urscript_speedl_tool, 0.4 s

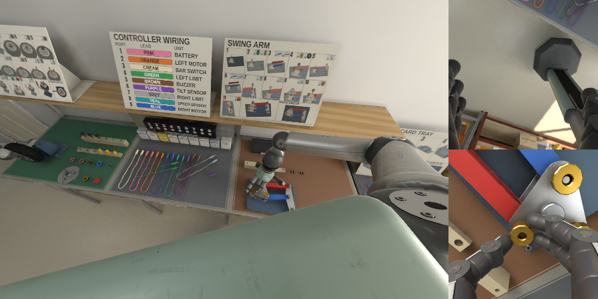R 198 751 307, 0 100 0, -66 0 -75, 21, tips 0 -21 145, 23 13 147, 0 18 146, -23 102 129. L -486 235 132, 0 100 0, 97 0 23, 126, tips 0 76 145, 23 -74 147, 0 -74 147, -23 -74 147. Base. Head -13 56. Camera 1637, 0 83 56, 100 0 0

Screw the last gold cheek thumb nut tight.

speedl(in_tool([0.005, -0.016, -0.001, 0.00, 0.00, 1.87]), a=5) # right
rq_move(249) # right
set_thumb([0.000, 0.042, -0.015]) # right
set_index([0.000, -0.023, -0.011]) # right
set_middle([0.000, -0.028, -0.011]) # right
set_ring([0.000, -0.013, 0.010]) # right
speedl(in_tool([0.000, -0.001, 0.000, 0.00, 0.00, 0.00]), a=5) # left
rq_move(0) # left
set_thumb([0.000, 0.000, 0.000]) # left
set_index([0.000, 0.000, 0.000]) # left
set_middle([0.000, 0.000, 0.000]) # left
set_ring([0.000, 0.000, 0.000]) # left
set_base([0.000, 0.000, 0.000])
set_head([0.00, 0.00])
